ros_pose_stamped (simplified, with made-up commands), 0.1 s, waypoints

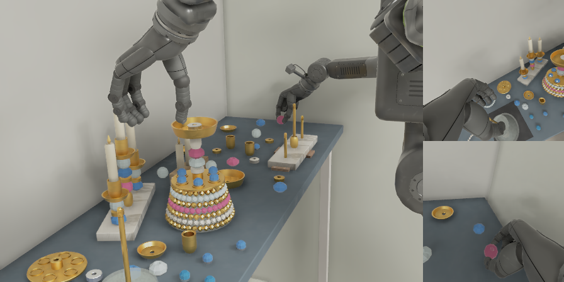R 453 -590 33, 26 27 -93, 72 -69 0, 14, tips 15 27 124, 15 67 125, 7 44 66, -10 40 59, -21 40 53. L 327 433 337, 0 -20 -98, -100 0 0, 47, tips 15 -16 124, 21 -78 126, 4 -78 125, -12 -78 122, -27 -80 109. Base. Camera -25 1019 518, 40 -86 -32, -91 -41 -5
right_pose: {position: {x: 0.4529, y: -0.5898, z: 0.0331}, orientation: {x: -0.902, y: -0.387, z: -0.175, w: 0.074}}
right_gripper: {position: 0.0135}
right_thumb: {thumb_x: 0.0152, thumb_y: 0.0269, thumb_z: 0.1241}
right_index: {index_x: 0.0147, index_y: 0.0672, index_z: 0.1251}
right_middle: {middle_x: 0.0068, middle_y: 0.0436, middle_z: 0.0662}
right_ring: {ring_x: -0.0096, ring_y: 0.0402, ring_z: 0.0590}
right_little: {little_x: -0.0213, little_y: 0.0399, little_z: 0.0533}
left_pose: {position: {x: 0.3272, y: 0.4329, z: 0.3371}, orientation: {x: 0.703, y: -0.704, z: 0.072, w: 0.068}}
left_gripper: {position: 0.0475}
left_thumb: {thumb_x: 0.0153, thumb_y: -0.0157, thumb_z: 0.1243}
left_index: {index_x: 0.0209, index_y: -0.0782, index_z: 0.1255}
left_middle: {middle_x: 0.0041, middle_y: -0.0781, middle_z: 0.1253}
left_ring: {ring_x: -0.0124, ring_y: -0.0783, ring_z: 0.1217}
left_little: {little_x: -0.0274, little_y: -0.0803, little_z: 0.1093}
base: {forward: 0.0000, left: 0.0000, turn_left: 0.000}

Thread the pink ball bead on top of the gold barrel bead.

right_pose: {position: {x: 0.4347, y: -0.5490, z: 0.0814}, orientation: {x: -0.845, y: -0.500, z: -0.163, w: 0.095}}
right_gripper: {position: 0.0000}
right_thumb: {thumb_x: 0.0163, thumb_y: 0.0391, thumb_z: 0.1207}
right_index: {index_x: 0.0165, index_y: 0.0544, index_z: 0.1219}
right_middle: {middle_x: 0.0068, middle_y: 0.0446, middle_z: 0.0631}
right_ring: {ring_x: -0.0097, ring_y: 0.0417, ring_z: 0.0559}
right_little: {little_x: -0.0211, little_y: 0.0406, little_z: 0.0523}
left_pose: {position: {x: 0.3269, y: 0.4340, z: 0.3370}, orientation: {x: 0.703, y: -0.704, z: 0.072, w: 0.069}}
left_gripper: {position: 0.0477}
left_thumb: {thumb_x: 0.0154, thumb_y: -0.0155, thumb_z: 0.1243}
left_index: {index_x: 0.0209, index_y: -0.0784, index_z: 0.1256}
left_middle: {middle_x: 0.0041, middle_y: -0.0782, middle_z: 0.1253}
left_ring: {ring_x: -0.0124, ring_y: -0.0781, ring_z: 0.1217}
left_little: {little_x: -0.0274, little_y: -0.0801, little_z: 0.1093}
base: {forward: -0.0001, left: -0.0001, turn_left: 0.000}
